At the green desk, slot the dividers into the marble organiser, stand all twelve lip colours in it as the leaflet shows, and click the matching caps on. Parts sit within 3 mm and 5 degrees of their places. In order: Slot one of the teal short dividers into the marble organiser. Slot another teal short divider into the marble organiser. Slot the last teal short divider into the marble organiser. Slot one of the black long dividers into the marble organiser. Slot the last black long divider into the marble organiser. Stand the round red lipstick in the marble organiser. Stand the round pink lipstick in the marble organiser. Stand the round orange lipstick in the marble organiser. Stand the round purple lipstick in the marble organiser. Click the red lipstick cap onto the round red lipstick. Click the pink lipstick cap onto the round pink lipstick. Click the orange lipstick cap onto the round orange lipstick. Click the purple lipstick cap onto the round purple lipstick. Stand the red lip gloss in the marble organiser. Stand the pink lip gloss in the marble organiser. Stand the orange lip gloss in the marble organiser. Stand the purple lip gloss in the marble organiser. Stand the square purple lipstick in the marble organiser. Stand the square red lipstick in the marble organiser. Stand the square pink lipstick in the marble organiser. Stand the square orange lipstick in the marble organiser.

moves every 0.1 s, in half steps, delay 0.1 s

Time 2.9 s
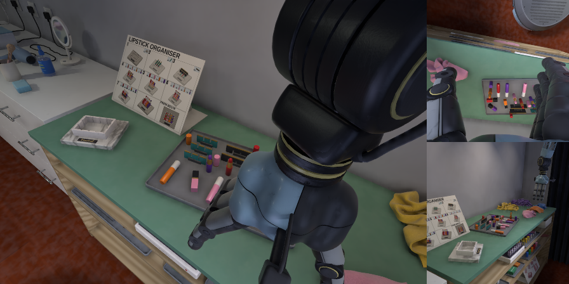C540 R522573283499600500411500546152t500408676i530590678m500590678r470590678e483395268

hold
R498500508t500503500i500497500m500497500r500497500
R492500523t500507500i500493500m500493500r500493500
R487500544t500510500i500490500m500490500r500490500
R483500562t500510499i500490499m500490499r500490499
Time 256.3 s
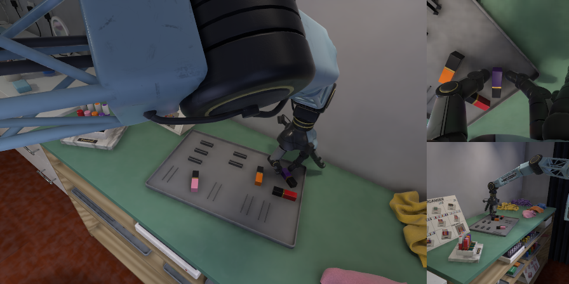C540 R571631381501600500595499531027t500473676i530624657m500524678r470622660e505510300

R500512500
R500510500
R500500500
Rt500500501
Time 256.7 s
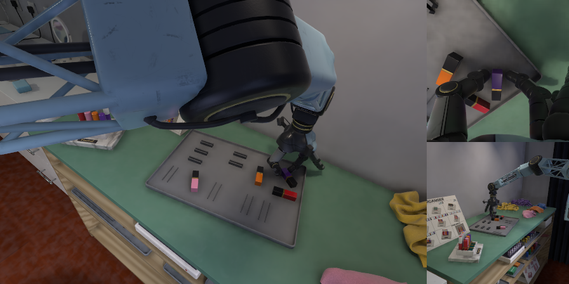C540 R571632380501600500595499531027t500473675i530624657m500524678r470622660e505511301

hold
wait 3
Rt500502500m500497500r500503497
Rt500505500m500494500
hold
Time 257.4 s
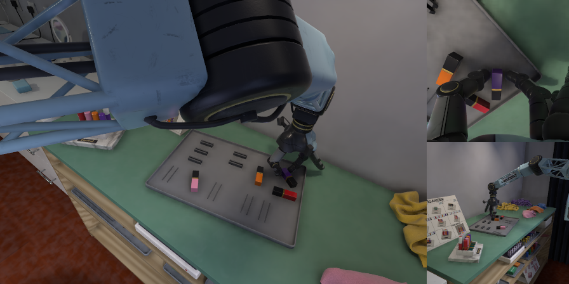C540 R571632380501600500595499531027t500474676i530624657m500524678r470622660e505511300

Rt500506500m500494500
Rt500506500m500494500
Rt500502499m500498499
R500500500t500502499i500498501m500498499r500503498
R501488496i500497503r500502498
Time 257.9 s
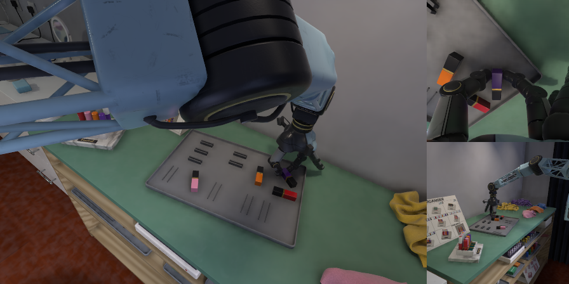C540 R571632380501600500595499531018t500477677i530624657m500518679r470621660e505511300

R504474491i500497503r500501499
R507458479i500497503r500498501
R510456467i500498501r500497502
R514458458
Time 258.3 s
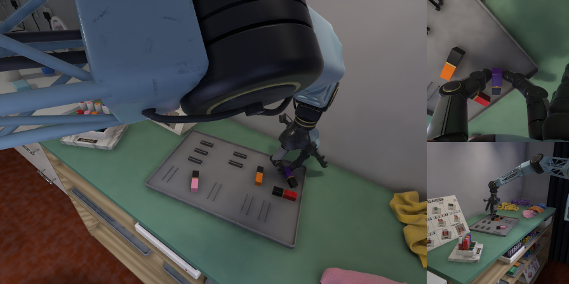C540 R572627378502600500595498531018t500477676i530621660m500518679r470622659e505507297

R514468450i500499500r500499501
R517478447
R515490446
R512498460
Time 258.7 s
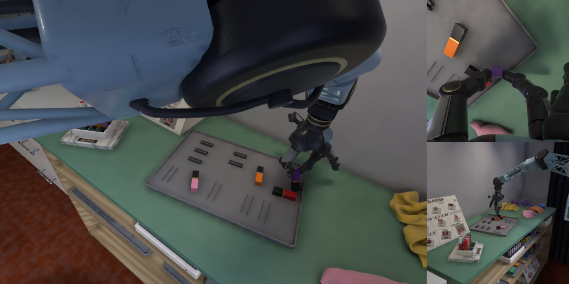C540 R575620368502600500595498531018t500477676i530619661m500518679r470620661e507500288

R509502473
R505502487498500501500
hold
hold
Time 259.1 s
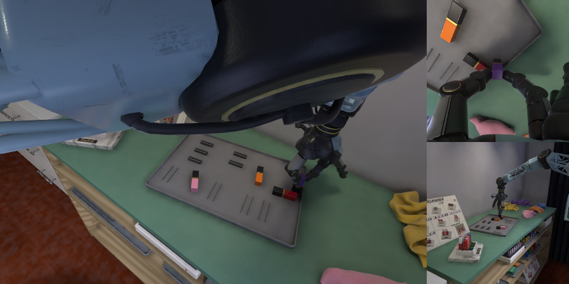C540 R577620361501600500595499531018t500477676i530619661m500518679r470619661e507499284

hold
R498482500t500503499m500495498
R494464501t500506498i500498502m500491496r500498502e493468496
R469450509t500509497i500496504m500486494r500492506e489448495
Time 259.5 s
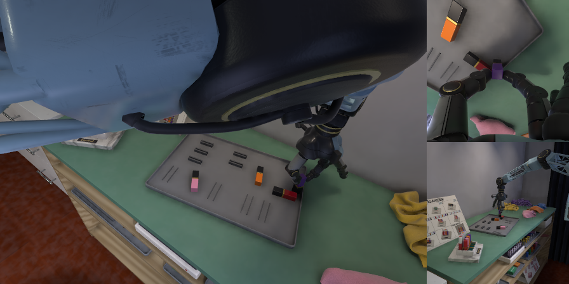C540 R577619361501600499595499531018t500477676i530619661m500518679r470619661e507499284

R438452518500502500500t500510496i500493505m500485494e483434492
R415460527500504500500i500492506r500492506e479428495
R404470530500506500500i500492505r500492505e477432501
R398476531502506500500i500492505r500492505e476436504
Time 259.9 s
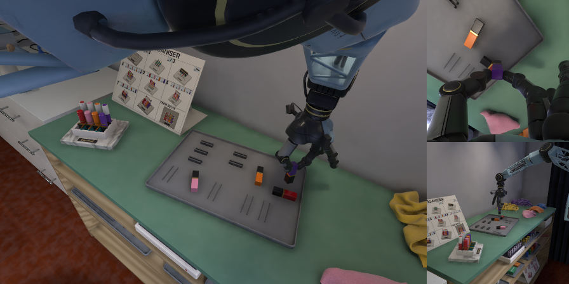C540 R565609365502600499596498529015t500478676i530613666m500517678r470612667e504485283

R396480530501506502500t500509497i500492505r500493504
R396482530500506502500i500492505r500493504
R397482532500506502500i500492504r500494503
R397484532501508502500i500493503r500495503e470452521
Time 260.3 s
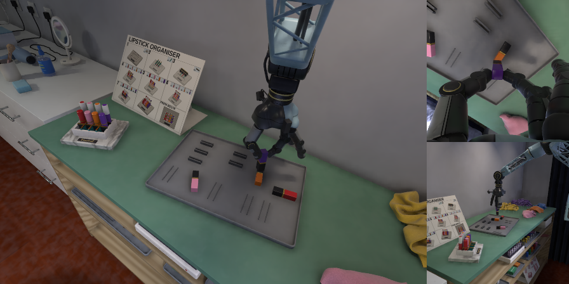C540 R543604371502600500597498524015t500479676i530603672m500517678r470603673e498472285

R396484528501508502500i500494503r500496502
R396486528500508502500
R396486530500508502500
R398486531501508502500e465460533
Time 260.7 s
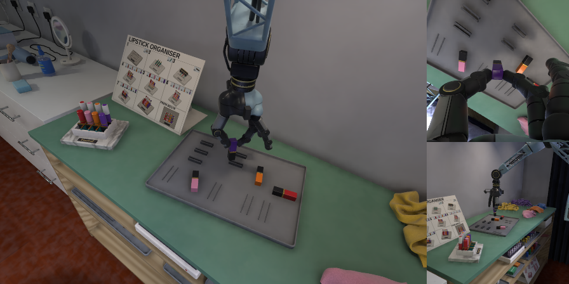C540 R520601378502600500598498518015t500479676i530596676m500517678r470597676e491461290

R396486530501508502500i500499500r500498500
R396488530502508500500
R396490530502508500500
R396488528500508502500
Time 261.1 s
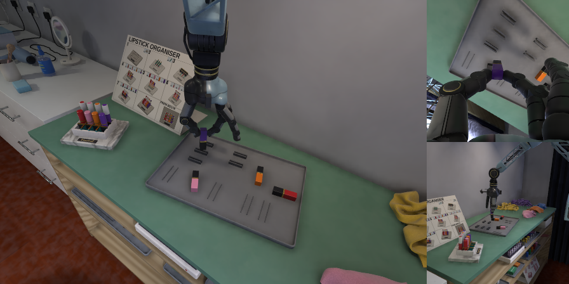C540 R497598385502600502599498512015t500479676i530594676m500517678r470595676e483452298

R396488528500508502500e457472541
R396488530501508502500e455472542
R396490530501510502500
R398490531500510500500
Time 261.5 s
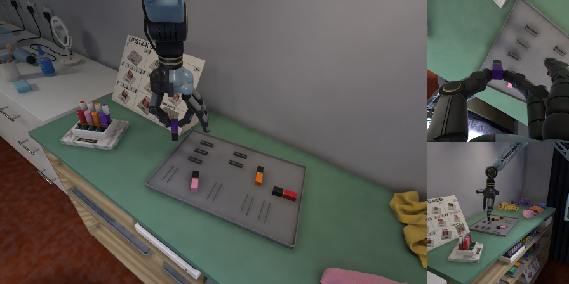C540 R475596391501600502600499506015t500479676i530594676m500517678r470595676e473446307

R396490530500508500500
R396488530501506502500
R396490528501506502500e449482541
R398492531502506500500e443484546
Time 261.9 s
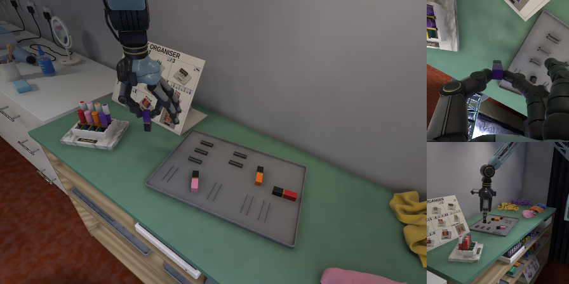C540 R452594398501600502600499499015t500479676i530594676m500517678r470595676e463442316

R393492532500506500500e446488544
R394492530500506502500
R398494529501506502500
R403498528502506500500
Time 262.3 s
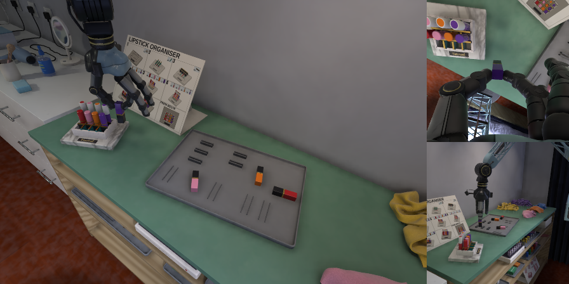C540 R429592404501600503600499494015t500479676i530594676m500517678r470595676e451439326

R411502526
R433506521500502500500
R460510513e475506525
R483508504
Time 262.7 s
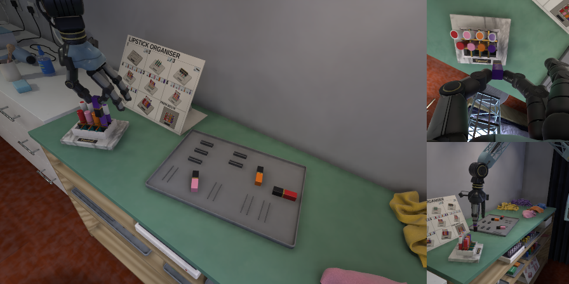C540 R410593410502600503600499491015t500479676i530594676m500517678r470595676e442440335

hold
hold
hold
R500508502506500499500
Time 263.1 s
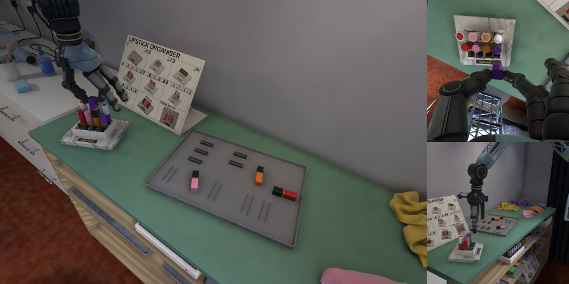C540 R408594410501600503600499490015t500479676i530594676m500517678r470595676e440440336

R498520501511502497500
R498538500511502497500
R498550501507500498500
R500548500
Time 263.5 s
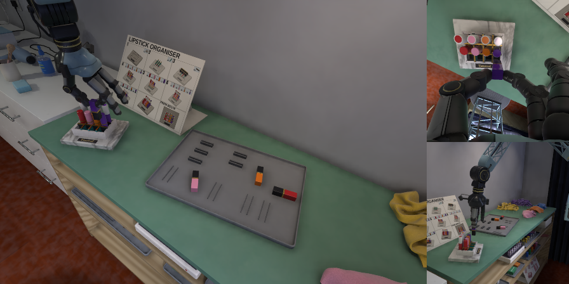C540 R408598411503600509599498489015t500479676i530594676m500517678r470595676e437440338

R500538500502500500500
R500528498
R500528498
R500530500e485512521
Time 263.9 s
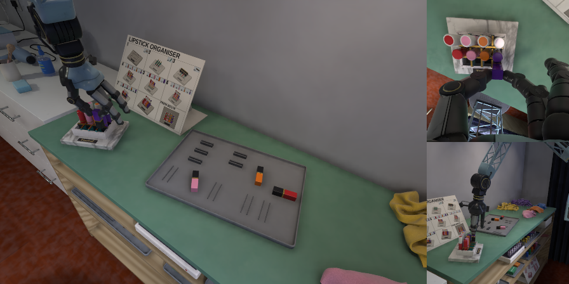C540 R408607411503599510599498490015t500479676i530594676m500517678r470595676e436444344

R500532500e482514522
R498530500e489516520
R502526499e492516517
R500514500e493508511
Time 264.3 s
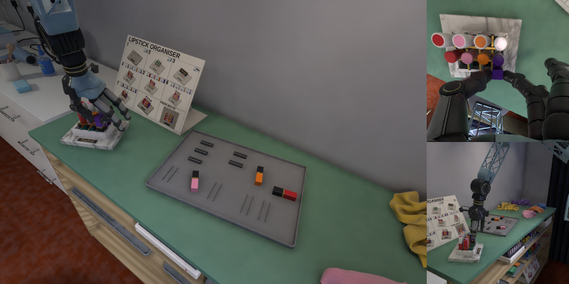C540 R407614411503599510599498490015t500479676i530594676m500517678r470595676e434448348

Re497502503
R500500500
hold
Rt500507498m500489496
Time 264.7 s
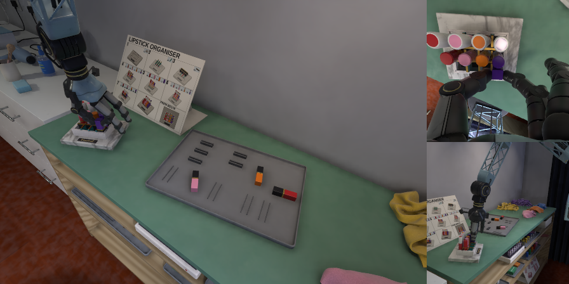C540 R407616411503599510599498490015t500479676i530594676m500517678r470595676e433449349

Rt500502499m500496499
Rt500499500m500501500
hold
Rt500499500
Rt500499500m500500499
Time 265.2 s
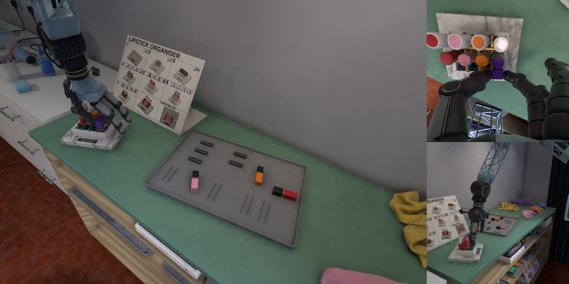C540 R407616411503599510599498490019t500477676i530594676m500519678r470595676e433449349

Rt500497500i500502499m500503500r500502499
Rt500496500m500504500
Ri500504498r500503498
Rt500499500i500514492m500503500r500515492
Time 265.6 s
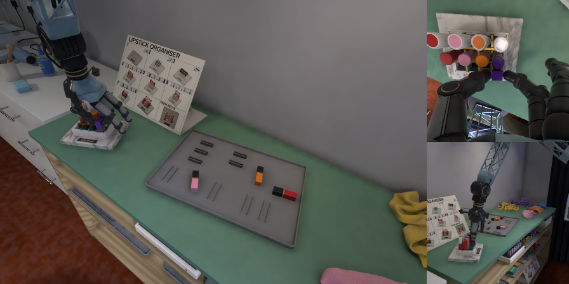C540 R407616411503599510599498490023t500475676i530595676m500521678r470596675e433449349

R500496500i500520488r500520489
R500482500i500520488r500516490
R505464497i500515490r500513491
R527450490500506500500i500509493r500510492
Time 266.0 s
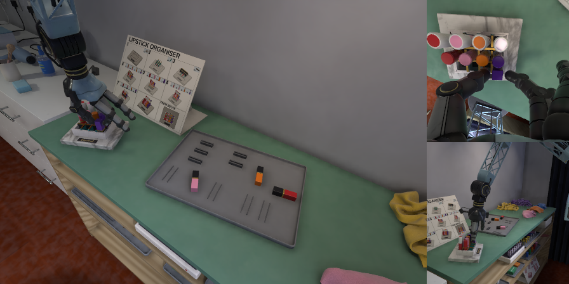C540 R407615411503599510599498489027t500473676i530614665m500524678r470614665e434448348

R556446481500514502500i500505496
R581462471499520504500i500503497
R597482466499524504500i500502498r500502498
R601496465499526504500e548492456
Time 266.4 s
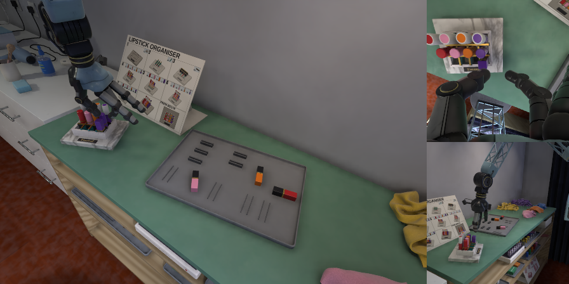C540 R418604407503599510598499480027t500473676i530624658m500524678r470623658e441441338

R599500465499526504500
R599502465497528503500
R599506467497530503500
R596508468500532502500
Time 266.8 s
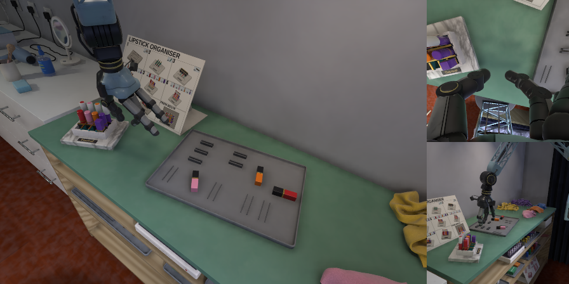C540 R440604399502600509592501461027t500473676i530625657m500524678r470624657e452440328

R594508468500532502500e534506469
R592508467500532502500e534508469
R592510469498532501500e538512470
R592510469497532503500e538516472
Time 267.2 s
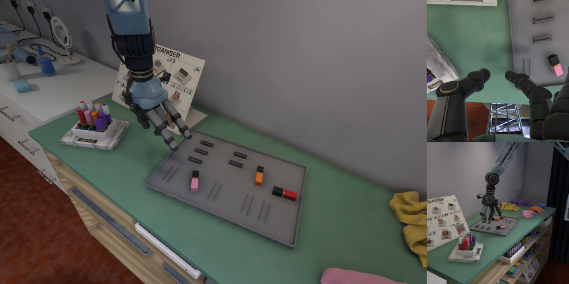C540 R461606392502600508580503440027t500473676i530625657m500524678r470625657e461442320

R590510470499532504500
R590512470500534502500
R590512469498534501500
R590512469498532501500
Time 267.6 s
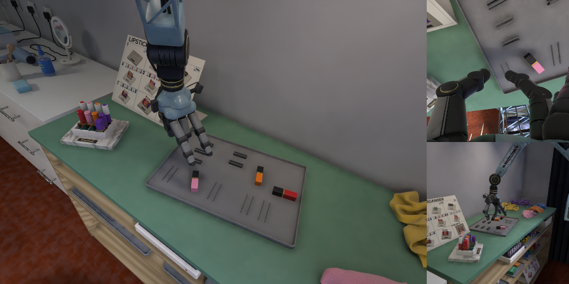C540 R481608385501600506562504422027t500473676i530625657m500524678r470625657e469446314

R588512468500532502500
R588512470500534502500e527520482
R588514470498534501500e532526477
R590512470498532500500e542534465
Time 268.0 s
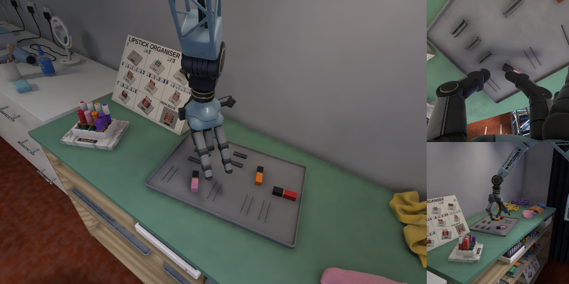C540 R501611378500600504540504408027t500473676i530625657m500524678r470625657e477451308

R592514469498532500500e539534468
R592514469498532501500e541538467
R590516470498532501500e544542463
R594516468500532500500
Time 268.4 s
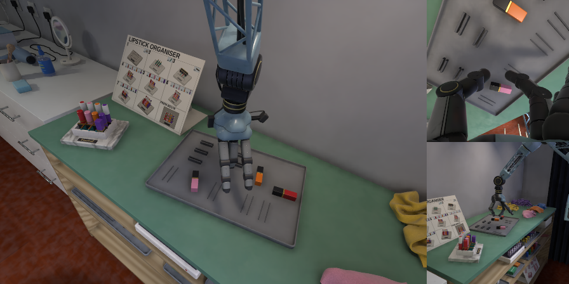C540 R520614372500600502516502401027t500473676i530625657m500524678r470625657e486459300

R595516466500530500500
R594516468498530500500e537550468
R596518468498530500500e536556470
R599520465498528500500
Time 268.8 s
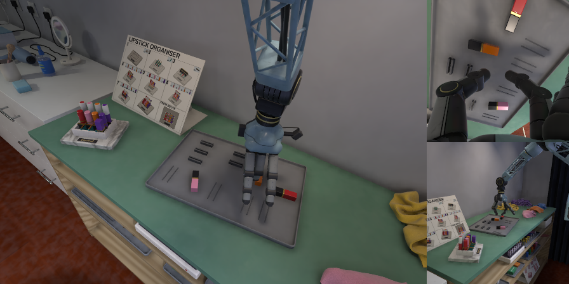C540 R541618365499600501492501400027t500473676i530625657m500524678r470625657e495469293

R597520466499524498500
R592522469500522498500e531562475
R586524470500520498500e531566475
R564524474498514500500
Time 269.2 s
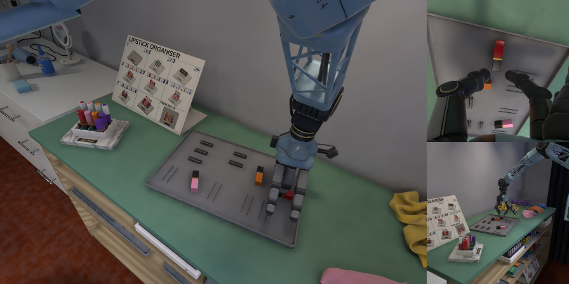C540 R562622357499600500473500404027t500473676i530625657m500524678r470625657e502483288

R536520488499508498500
R513512497
R504504499500500498500
hold
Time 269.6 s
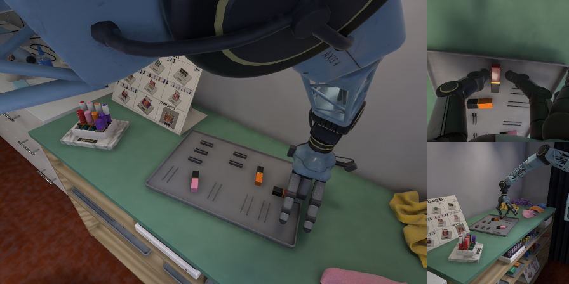C540 R572627354499600500466499406027t500473676i530625657m500524678r470625657e505491287

hold
hold
hold
R500502502
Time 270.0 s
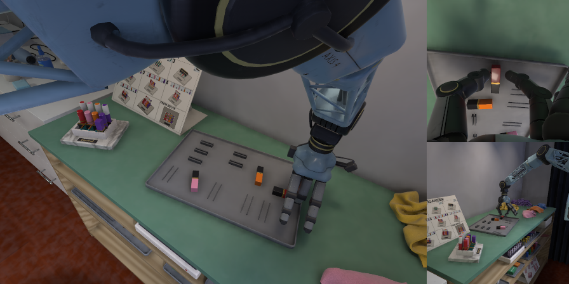C540 R572627354499600500466500406027t500473676i530625657m500524678r470625657e505491287

R499506504
R501508504501500502500
R501510502
R502512500
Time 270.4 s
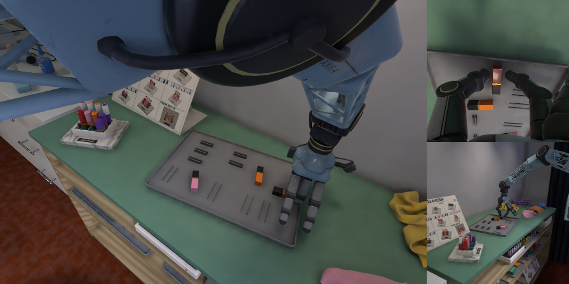C540 R572628354498600500466500406027t500473676i530625657m500524678r470625657e505493287

R500510502
R500510502
R500512500
R500512498
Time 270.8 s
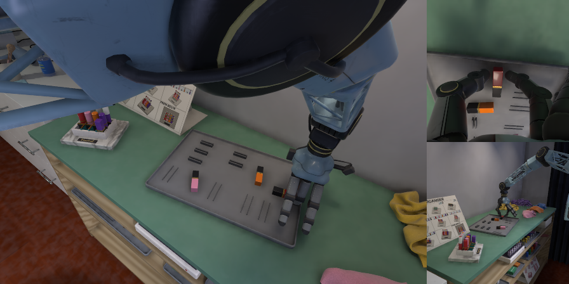C540 R572630355498600500466500406027t500473676i530625657m500524678r470625657e506495288

R498510500
R498510500
R500510500
R500500500
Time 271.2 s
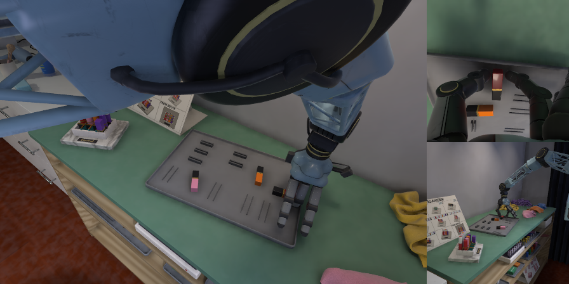C540 R572632355498600501466500406027t500474676i530625657m500524678r470625657e506496288

hold
hold
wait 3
Rt500502500m500498500
Rt500505500m500495500
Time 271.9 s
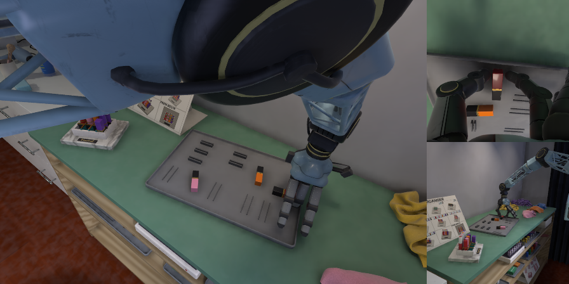C540 R572632355498600501466500406027t500474676i530625657m500524678r470625657e506496288

hold
Rt500505500m500495500
Rt500505500m500495500
Rt500505500m500500501
Rt500501499i500499501m500498499r500499501
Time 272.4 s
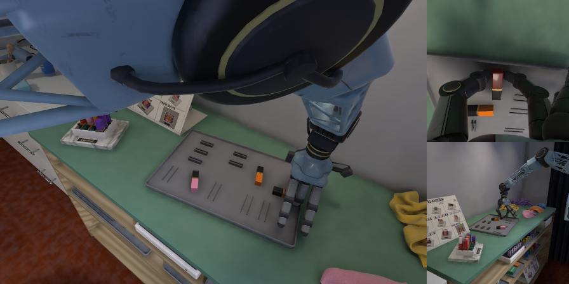C540 R572632355498600501466500406019t500478676i530625657m500519678r470625657e506496288

Ri500497503r500497503
R498498500i500496503r500496503
R496486501i500496503r500496503
R489470503
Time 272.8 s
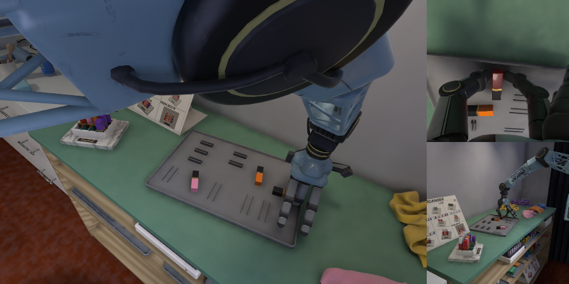C540 R572632354498600501466500406018t500478676i530622659m500519678r470622659e506496288

R478458507
R466454512
R457458516
R450468519
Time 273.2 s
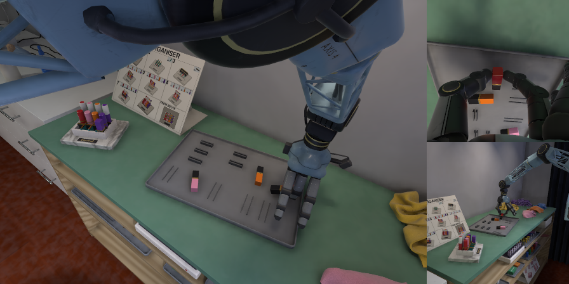C540 R568624356499600501466500406018t500477676i530620661m500519678r470620661e504488287

R446482520
R448492518
R461498515
R475502508
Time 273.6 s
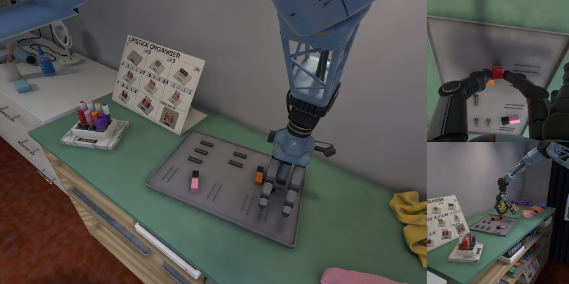C540 R557620360499600501466500406018t500477676i530620661m500519678r470620661e501479288

R489502503
hold
R500500500
hold
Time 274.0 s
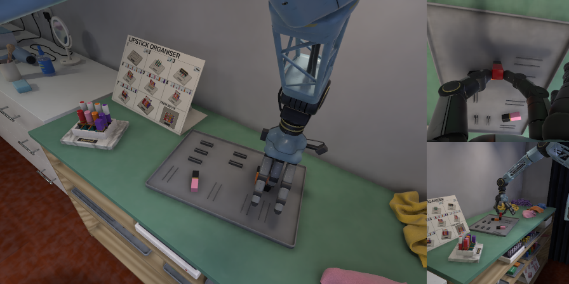C540 R553620361498600500466500406018t500478676i530620661m500519678r470620661e500478289

R500494500500502500500t500503500i500500501m500496499r500500501
R498478500t500506498i500496503m500492497r500496503e491480504
R494458501500504500500t500509497i500492506m500487495r500492506
R482434506498508500500t500509497i500492506m500486495
